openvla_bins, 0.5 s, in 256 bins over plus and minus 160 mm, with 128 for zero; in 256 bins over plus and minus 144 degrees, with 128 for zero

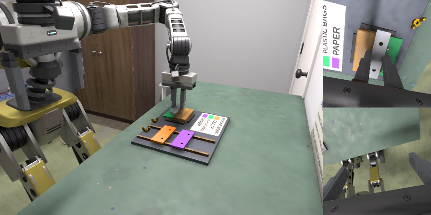R -201 -30 439, -1 91 41, -49 36 -80, 110. L 59 -8 842, -1 91 41, -90 -18 39, 21. Base. Camera 397, 0 -91 -41

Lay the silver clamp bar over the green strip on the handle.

128 128 128 128 128 128 255 122 124 138 128 128 128 0 128 128 128
